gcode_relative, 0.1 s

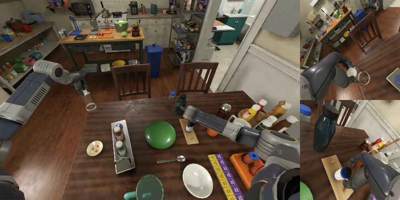R 541 -320 106, 0 0 -100, 59 -81 0, 53, tips 14 13 124, 24 81 126, 6 81 126, -10 41 64, -22 40 58. L 646 340 335, 0 0 -100, -100 -5 0, 24, tips 12 -26 124, 22 -65 126, 3 -65 125, -10 -43 56, -22 -42 51. Base. Camera 116 -5 778, 70 -5 -71, -7 -100 0

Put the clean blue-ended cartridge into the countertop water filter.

T1 G91 G1 X0.5 Y0.4 Z-4.3 A0.0 B0.0 C0.0 S52.8
T1 M100 (little) 0.8 -0.2 1.1
T2 G91 G1 X0.0 Y0.0 Z0.0 A0.0 B0.0 C0.0 S8.9
